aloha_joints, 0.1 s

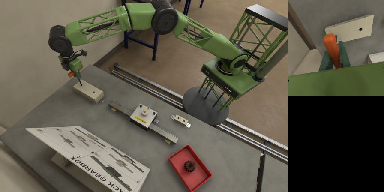R joints 18 56 46 0 78 -42, 1068 -319 114, -1 0 -100, -42 91 0, 17. Torso joints 537. Base. Camera 1104 368 763, -35 -48 -81, -84 55 4
[0.306, 0.983, 0.808, -0.003, 1.357, -0.736, 0.16, 0.537, 0.000, 0.000, 0.000]

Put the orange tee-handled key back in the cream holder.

[0.306, 0.985, 0.814, -0.003, 1.350, -0.736, 0.00, 0.537, 0.000, 0.000, 0.000]
